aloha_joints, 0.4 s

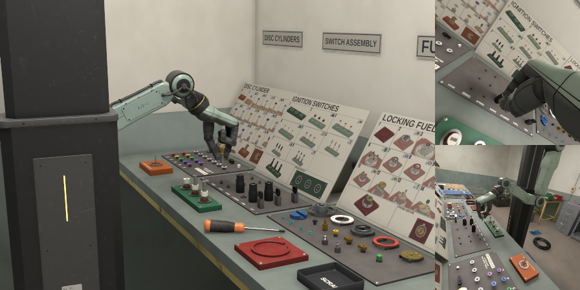R joints 90 -3 117 3 -73 -5, 114 -480 948, 0 -7 -100, 9 -99 7, 1, tips 19 42 148, 22 69 150, 8 54 76, -13 52 68. Torso joints 757. Base. Camera -1456 63 1347, 92 -31 -22, -32 -95 -1
[1.563, -0.052, 2.045, 0.055, -1.280, -0.080, 0.00, 0.019, 0.042, 0.148, 0.022, 0.069, 0.150, 0.008, 0.054, 0.076, -0.013, 0.052, 0.068, 0.757, 0.000, 0.000, 0.000]

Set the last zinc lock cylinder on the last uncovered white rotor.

[1.444, -0.248, 2.218, -0.022, -1.266, 0.032, 0.00, 0.020, 0.051, 0.146, 0.022, 0.060, 0.147, 0.008, 0.054, 0.076, -0.013, 0.052, 0.068, 0.757, 0.000, 0.000, -0.001]
